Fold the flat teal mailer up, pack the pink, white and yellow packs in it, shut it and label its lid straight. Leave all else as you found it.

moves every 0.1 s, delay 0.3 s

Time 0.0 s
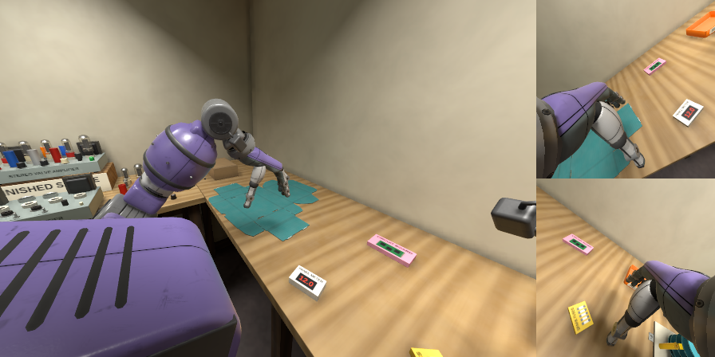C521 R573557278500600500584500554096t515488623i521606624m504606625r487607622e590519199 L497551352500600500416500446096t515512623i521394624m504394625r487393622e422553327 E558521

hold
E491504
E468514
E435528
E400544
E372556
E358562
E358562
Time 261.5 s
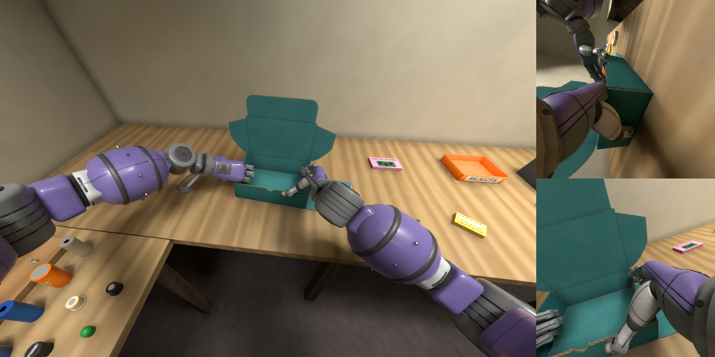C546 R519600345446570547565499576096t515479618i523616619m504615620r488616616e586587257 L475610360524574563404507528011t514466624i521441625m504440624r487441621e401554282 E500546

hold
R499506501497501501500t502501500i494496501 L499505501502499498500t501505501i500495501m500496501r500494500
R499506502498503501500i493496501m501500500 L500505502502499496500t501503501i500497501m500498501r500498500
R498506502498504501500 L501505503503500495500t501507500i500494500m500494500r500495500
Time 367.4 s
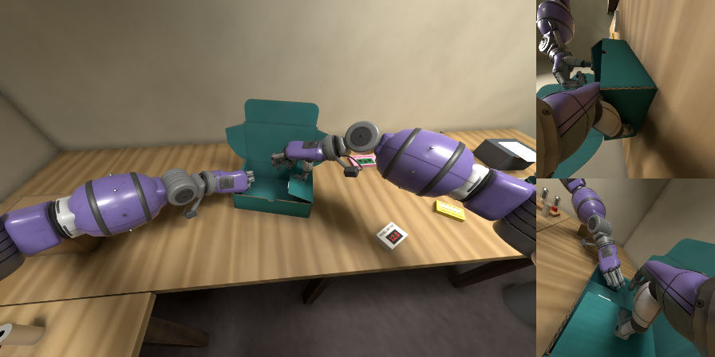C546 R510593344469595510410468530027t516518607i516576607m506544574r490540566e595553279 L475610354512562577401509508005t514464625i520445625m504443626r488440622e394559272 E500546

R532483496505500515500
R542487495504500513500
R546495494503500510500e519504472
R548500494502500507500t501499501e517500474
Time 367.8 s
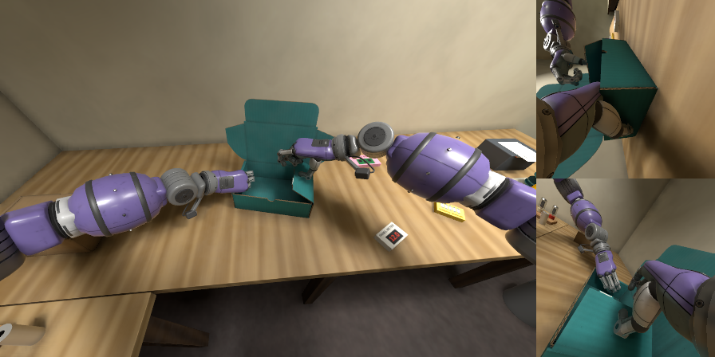C546 R514587344457589514415455529026t517519606i516576607m506544574r490540566e600556273 L475610354512562577401509508005t514464625i520445625m504443626r488440622e394559272 E500546

R546503494501500503500
R544501495500500499500t500500501
R538491495498500496500t499500500
R530479497497500493500
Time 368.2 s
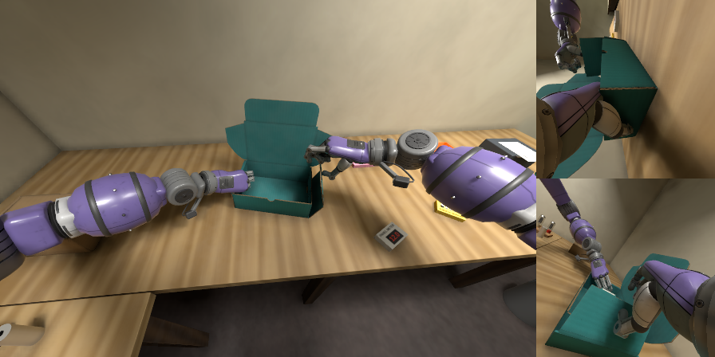C546 R534584341445581519423442526026t517518607i516576607m506544574r490540566e609557260 L475610354512562577401509508005t514464625i520445625m504443626r488440622e394558272 E500546

R513481498496500489500
R499490498495499486500
R490497498494499484500
R489497499494500482500
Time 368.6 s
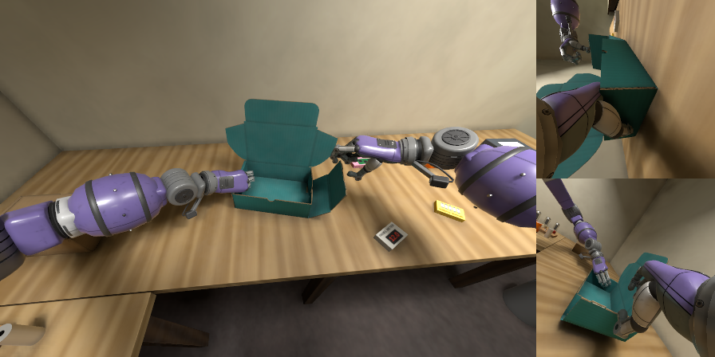C546 R548579339450585517419448528026t517518607i516576607m506544574r490540566e613551257 L475610354512562577401509508005t514464625i520445625m504443626r488440622e394559272 E500546

R489496499494500482500
R489496499494500482500e493485518
R491497499495500485500
R493498500496501488500
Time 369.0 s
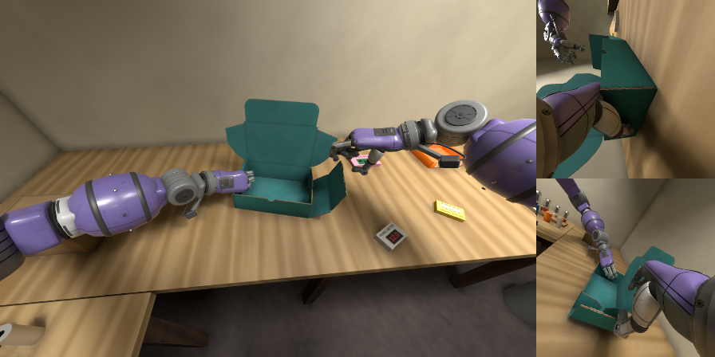C546 R546578337468594510411467530026t517518607i516576607m506544574r490540566e612547261 L475610354512562577401509508005t514464625i520445625m504443626r488440622e394559272 E500546

R496500500498500493500
R498500501499500497500
hold
hold
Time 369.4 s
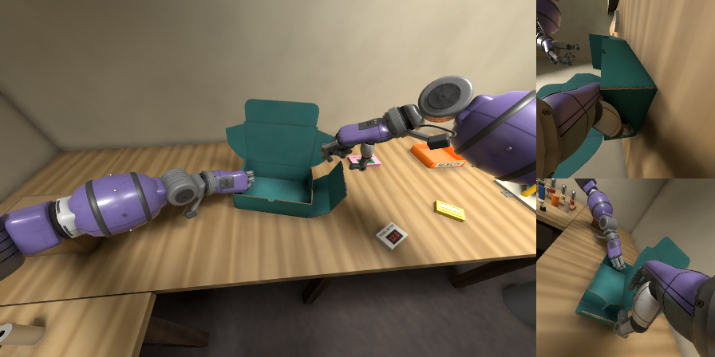C546 R543577336489599503406489532026t517518607i516576607m506544574r490540566e609542268 L476610354512562577401509508005t514464625i520445625m504443626r488440622e394559272 E500546

hold
Rt500498504i500503506m500500504r500500501
Rt502491512i500512514m499502520r500499513
Rt501481516i502523516m498522541r499508537
Rt498475511i504524509m498555543r498544552
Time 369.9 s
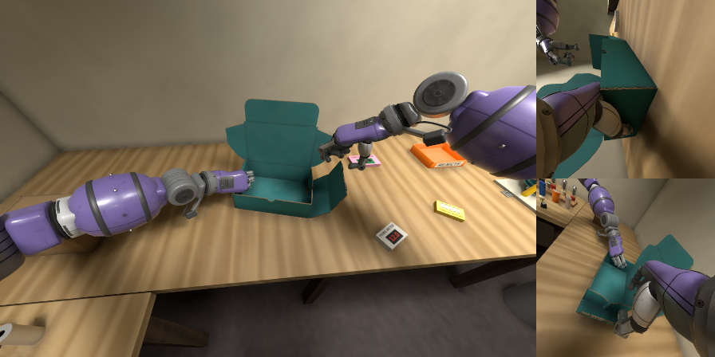C546 R543577336492600503406492532027t517518607i516576608m506543575r490540566e608542269 L475610354512562577401509508005t514464625i520445625m504443626r488440622e394559272 E500546

Rt499481504i505514502m499552527r498561539
Rt499489499i503505499m500538507r499549515
Rt499496499m500517500r500527500
Rr500512498
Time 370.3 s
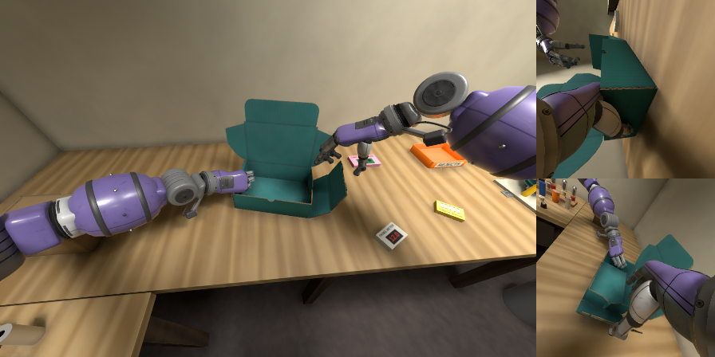C546 R543577336492600503406491532082t516495624i519604625m504580624r488565617e608542269 L475610354512562577401509508005t514464625i520445625m504443626r488440622e394559272 E500546

Rt499499500
hold
hold
R507501499501498504500t500505502i500501500m500499500r500499500
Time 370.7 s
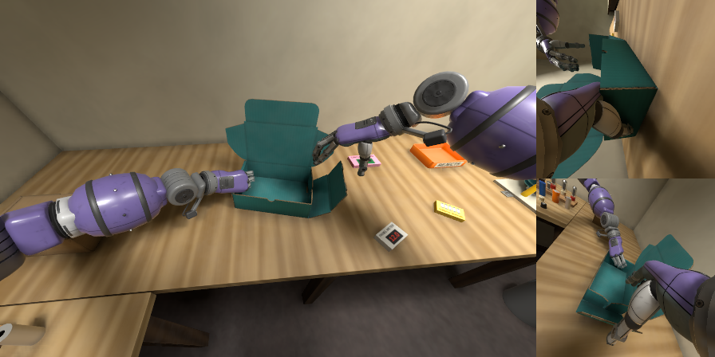C546 R543577336492600503406491532096t515488623i521602625m504606625r488606622e608542269 L475610354512562577401509508005t514464625i520445625m504443626r488440622e394559272 E500546

R515502497502497509500t500511502i500495500m500493500r500493500
R523504495503496513500t500512501i500490500m500488500r500488500
R526504494503495515500t500511500i500489500m500488500r500488500
R528504494504494516500i500490500m500488500r500488500
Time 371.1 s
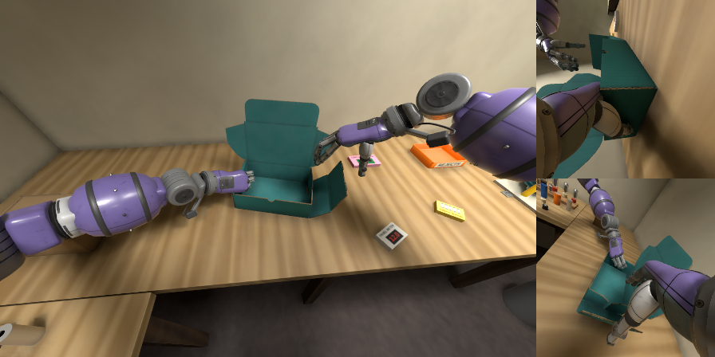C546 R544577336489599503406488530096t515490624i521602625m504606625r488606622e609542268 L476610354512562577401509508005t514464625i520445625m504443626r488440622e394559272 E500546

R528505494504494516500i500489500m500488500r500488500
R529507494504494517500t500503499i500490500m500488500r500488500
R528510494504495516500t500509500i500496500m500495500r500495500
R520524496503496512500t500506500i501500500r500497500e499511495
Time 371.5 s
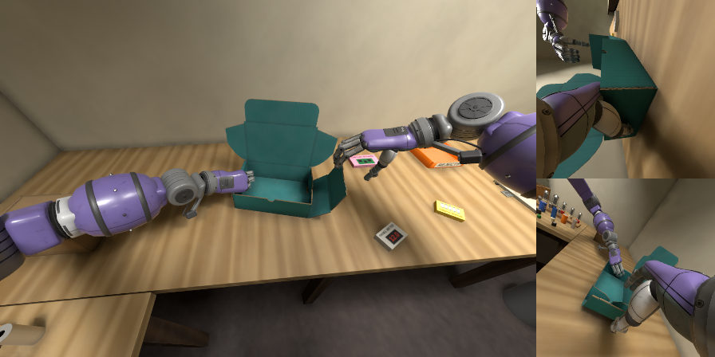C546 R554578333468594507408467522070t515504625i521588626m504590625r488589622e613545259 L475610354512562577401509508005t514464625i520445625m504443626r488440622e394559272 E500546

R510539498501497507500t500510499i500494499m500497499e495515501
R499542501t500499500i500498500m500497500e493516504
R490534502t500502500r500499500
R480515504500500499500t500501500
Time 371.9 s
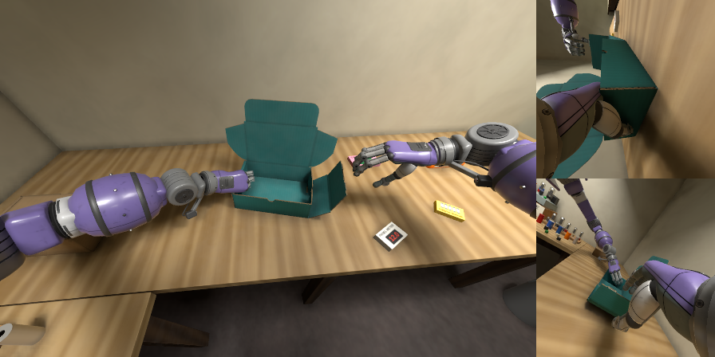C546 R563584331449586509416448515056t515511625i521581626m504582625r488581622e614549255 L475610354512562577401509508005t514464625i520445625m504443626r488440622e394559272 E500546

R475500505500500498500
R471490507500500498500
R470489507500500497500
R470489508500501497500
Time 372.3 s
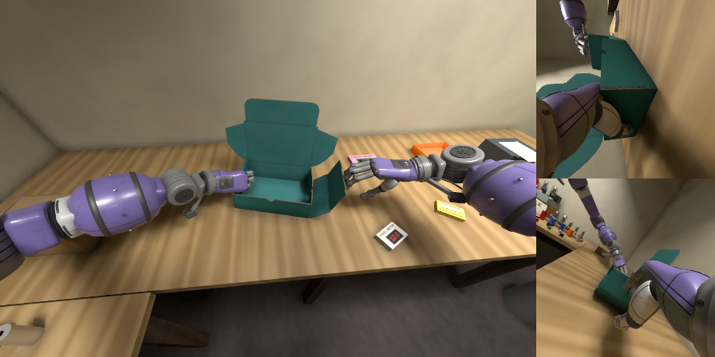C546 R558594331448585508416447514051t515513624i521579626m504579625r488580622e612555256 L475609354512562577401509508005t514464625i520445625m504443626r488440622e394559272 E500546

R470489508499501497500
R469494508499500497500e493497514
R469500507499500496500m500501500
R470504507500500495500
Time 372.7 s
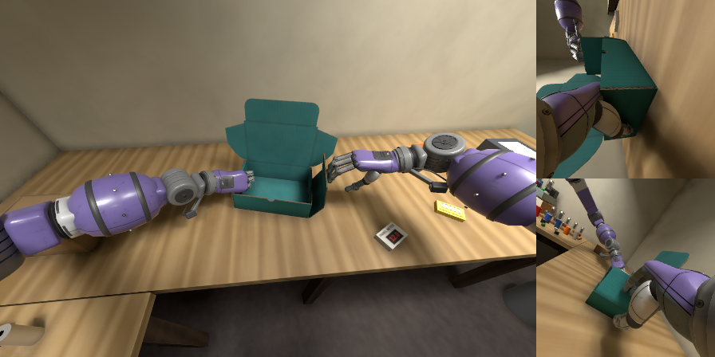C546 R546590334452587508414451515050t515514624i521579626m504579625r488580622e610555260 L475609354512562577401509508005t514464625i520445625m504443626r488440622e394559272 E500546

R470508507499500495500
R474515508
R480522507499500497500
R486520506499500493500
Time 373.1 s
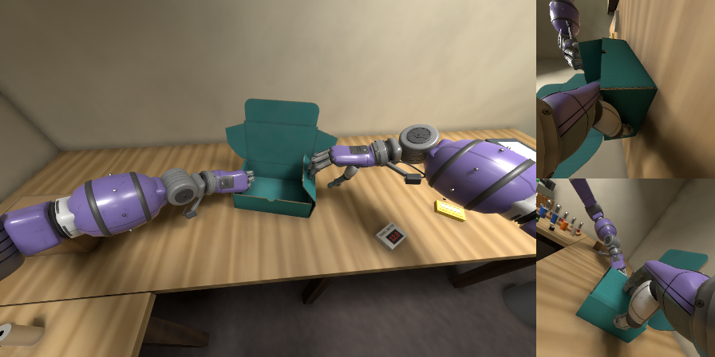C546 R533590337457590507411456515050t515514624i521579626m504580625r488580622e606554266 L475609354512562577401509508005t514464625i520445625m504443626r488440622e394559272 E500546

R489515505498500487500
R491509505498500482500
R493507504497500481500
R495507504497500481500e489482519
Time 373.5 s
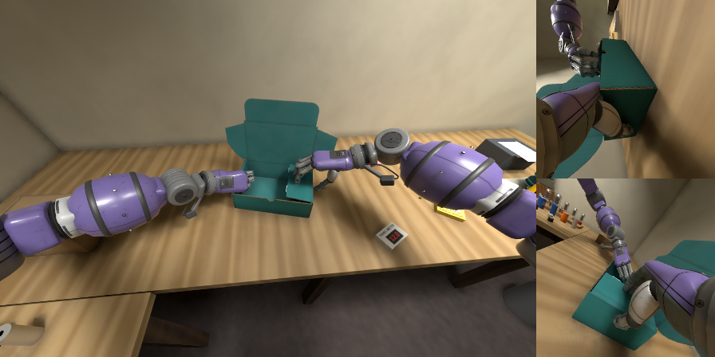C546 R526597339464593506408464515050t515514624i521579626m504579625r488580622e601557271 L475609354512562577401509508005t514464625i520445625m504443626r488440622e394559272 E500546

R496508504497500481500
R497509504497500481500
R497509503496500481500
R497509503496500481500
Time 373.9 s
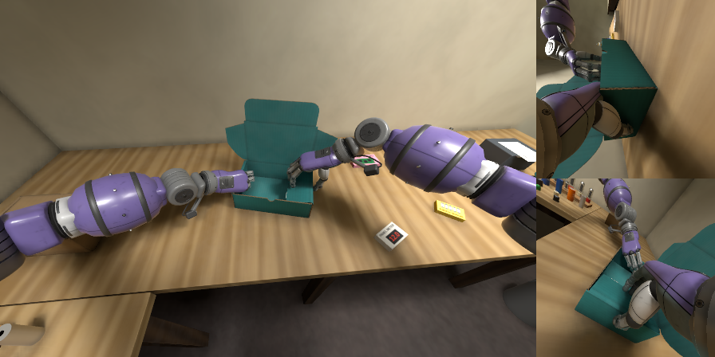C546 R524600340490599502402489516051t515513624i521579626m504579625r488580622e597551278 L475610354512562577401509508005t514464625i520445625m504443626r488440622e394559272 E500546

R497509504497500481500t499502500
R498509504498500482500
R499508503498500485500
R500505502498500491500
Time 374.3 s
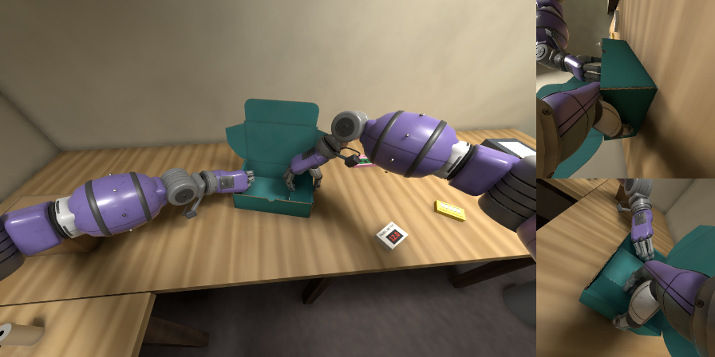C546 R524603341516599497403517516051t515513624i521579626m504580625r488580622e590546286 L475610354512562577401509508005t514464625i520445625m504443626r488440622e394559272 E500546

R500503501499500496500
Rt499503500
hold
R500501501501500501500t500501500i500497500r500497500
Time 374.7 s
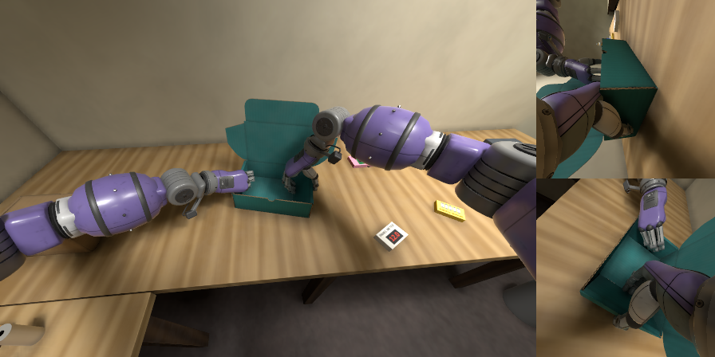C546 R525605342533594494407534516051t515513624i521579626m504580625r488580622e583544292 L475610354512562577401509508005t514464625i520445625m504443626r488440622e394559272 E500546

R501502503505499503500i500495500r500495500
R503502504510497505500i500494500r500495500
R504502505513497505500t500508499i500497499m500498499r500496500
R505502505514497505500t500509499
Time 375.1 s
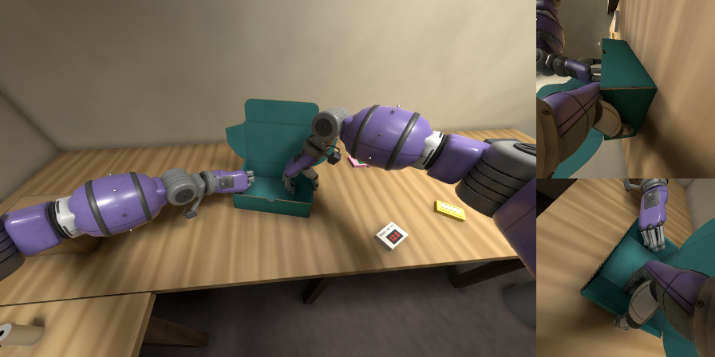C546 R525605342533594496407534516051t515513624i521578626m504580625r488578622e583544292 L475610354512562577401509508005t514464625i520445625m504443626r488440622e394559272 E500546

R506502505513497506500i500496499m500497499r500498500e519501486
R506503505513497506500i500495500r500498500
R506504504514497506500t499504500i500493500m500498501r500498500
R505504501514497505500m500498501r500498500
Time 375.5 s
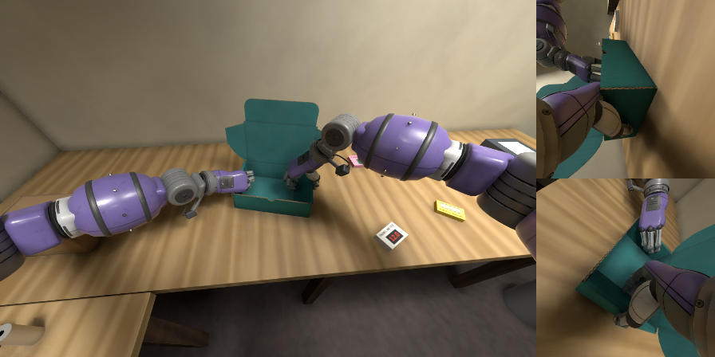C546 R526606344527595514404524517045t516518624i521576625m504578624r488573622e589545287 L475610354512562577401509508005t514464625i520445625m504443626r488440622e394559272 E500546

R505503499513497505500t500503500i499495499m500497500r500498500
R505503498513497505500t500505500m500497500r500497500
R506504498514497506500m500497500
R506504498514497506500t500504500i500495500r500497500
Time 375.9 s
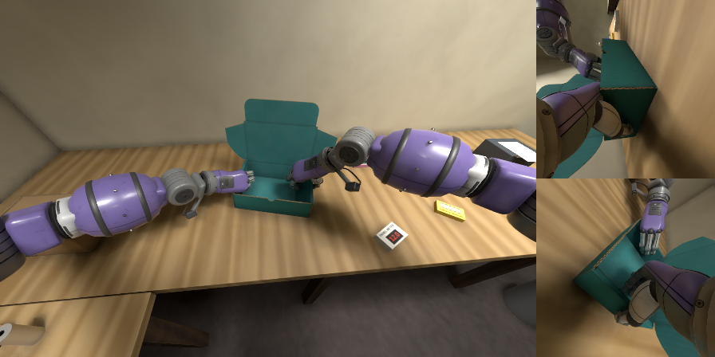C546 R527607345518593533402513517038t515522624i521573625m504575625r488571622e596547281 L475610354512562577401509508005t514464625i520445625m504443626r488440622e394559272 E500546

R506505498514497505500i500494500m500498500
R506505498514497505500t500503499i500493499m500498499r500497500
R506506498513497505500t500503499i500493499m500497500
R506505499512497505500t500504499i500492499m500497500r500498500
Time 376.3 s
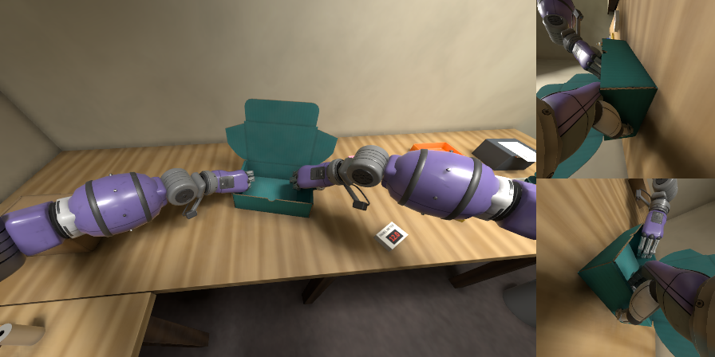C546 R529607345509585551401502514031t515526624i521572625m504572625r488568622e603550273 L476610354512562577401509508005t514464625i520445625m504443626r488440622e394559272 E500546

R504504500508498503500t500504499
Rt500505499i500492498m500498499r500498500
Rt500505499i500490498m500497499
R500501501500500500500t500506499r500498500 L500501501500500500500
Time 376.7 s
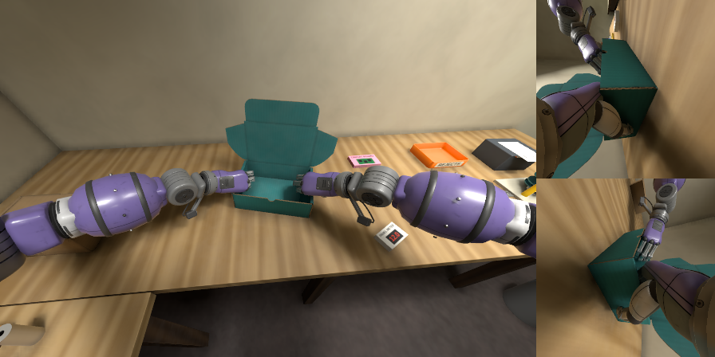C546 R530609344500574567401493508023t516531623i521570626m504569625r488565622e607553265 L476610354512562577401509508005t514464625i520445625m504443626r488440622e394559272 E500546

Rt501507499i499490498m500498500
Rt501509498i499489498m500498500
Rt501512497m500497500r500499500
Rt501513496i500488497m500497500r500498500
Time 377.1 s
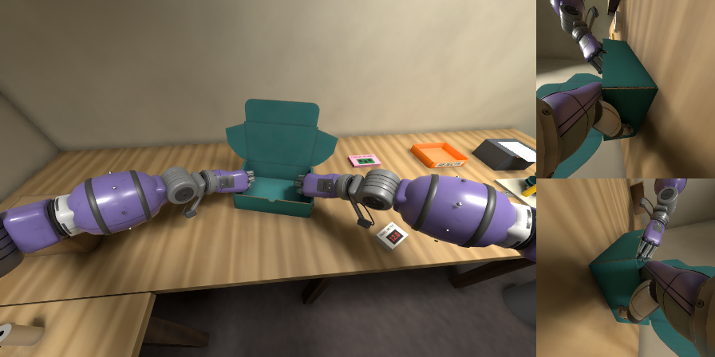C546 R530609344500574567401492508020t515531623i521568625m504566624r488563622e608554264 L476609353512565575401509508005t514464625i520445625m504443626r488441622e394558273 E500546

Rt502515495i500487496m500496499r500498500 Lt503482493r500502499
R501501500t502516495i500486496r500498500 L499504502503500500500t504472488i500513495m500509496r500504499
Rt502517494i500486496m500496499 L497508503506499500500t506464482i499518492m500512495r500505498
R502501500t502518494i499485496 L497509503506499500500m500512494
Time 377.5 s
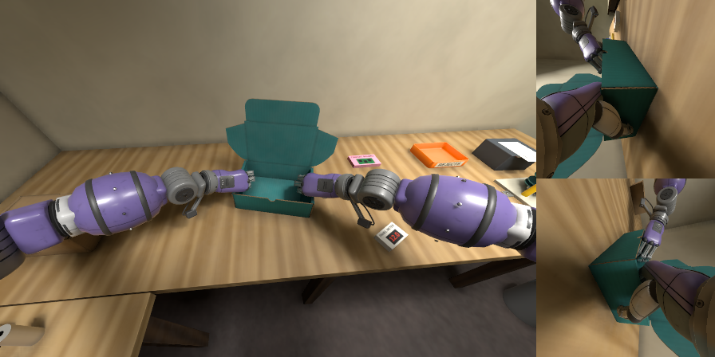C546 R530609344500574567401492508019t515532623i521567626m504564624r488561622e607554264 L476610353512563577401509508005t514464625i520445625m504443626r488441622e394558272 E500546

Rt502519493m500496499r500496499 Lt506464481m501512494
R502503501t502520493i499483495m500495498
Rt502521492i500482495m500494498
Rt503522491i500481494
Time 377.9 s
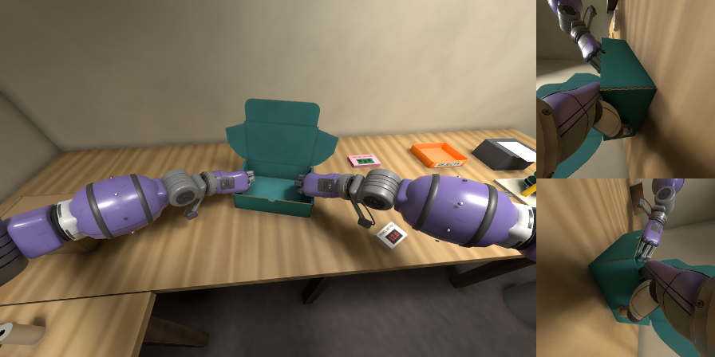C546 R530608344500574568401492508018t515533623i521567626m504564625r488560622e608554265 L476610354511561578401509507004t513463625i516445624m503443626r487441622e394560272 E500546

Rt503523491m500493498r500496498
Rt503524491i499480494
Rt503525489i499479493
R502502501t503526489m501493497
R503502501t503527488i500479493r501496499
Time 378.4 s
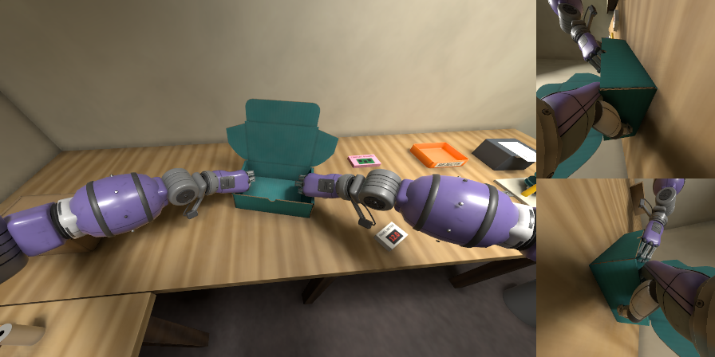C546 R530609344499574567401492508017t515533623i521567626m504563625r487559622e608553264 L476610354511562577401509507004t513463624i517445625m504443626r487440622e394560272 E500546

R504502501t503528488i500478492m501492497
R505502501t503529487i499477492
R505502501
R505502501t503530486i499476491m500491496r500494498
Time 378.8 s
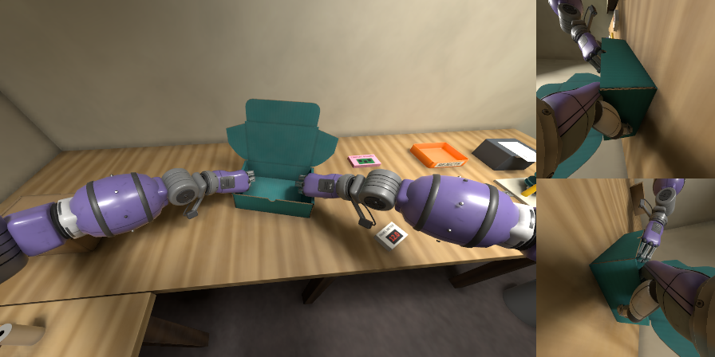C546 R530609344499574567401492508016t515534623i521567626m504563625r487560622e608553264 L476610354511562577401509507004t513462624i517445625m504443626r487440622e394560272 E500546

hold
Rt504531485i500474490m500489496
Rt504532484i500473490r501493498
hold
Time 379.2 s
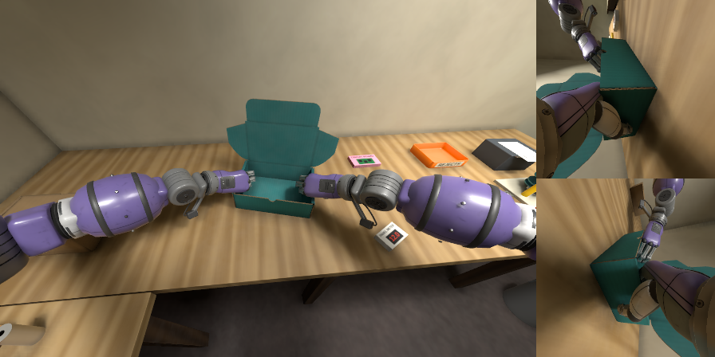C546 R531609344499574567401492507016t515535623i520567626m504564625r487560622e608553264 L476610354511562577401509508004t513462624i517445625m504443626r487440622e394560272 E500546

Rt504534482i499472489m501489495
hold
Rt503534481m501490496r501495498
Rt503536480i496475489m500489496r501493497
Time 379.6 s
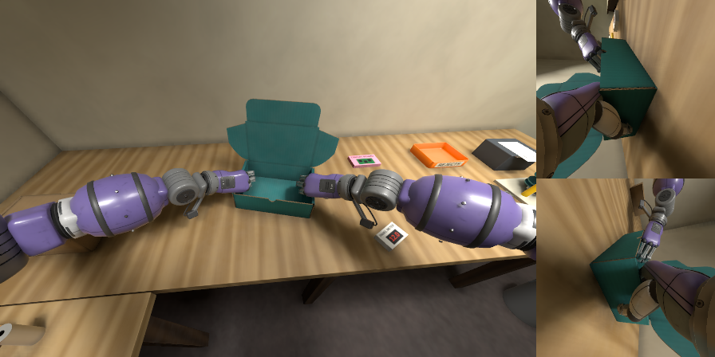C546 R531608344499574567401492508013t516535623i522565626m504563625r487559622e608553264 L476610354511562577401509508004t513462624i517445625m504443626r487440622e394559272 E500546

Rt503533482i495480492r501492497
R500500501500501500500t504533482
R500500502t505529485i503482493m501492498
R499500502t505527486i504483493m501493497
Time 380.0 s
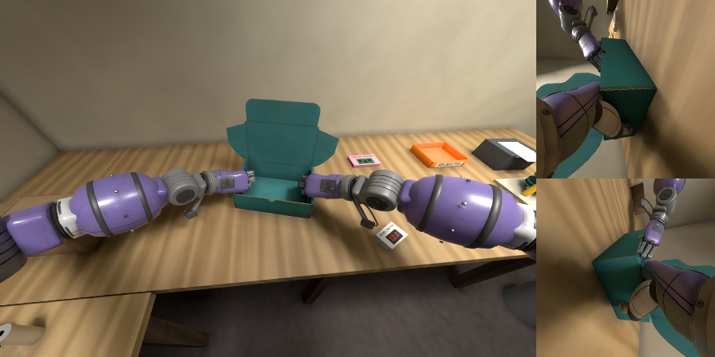C546 R532609344500574567401492508003t515540621i519558624m504558623r487558622e608553264 L476610354511562577401508508004t513462624i517445625m504443626r487440622e394559272 E500546

Rt504525488i502485494m501493498r501493497
R498501501t503524489i499486495m501494498
Rt502523489i499487495
Rt502523489i500488495m500495498r501494498
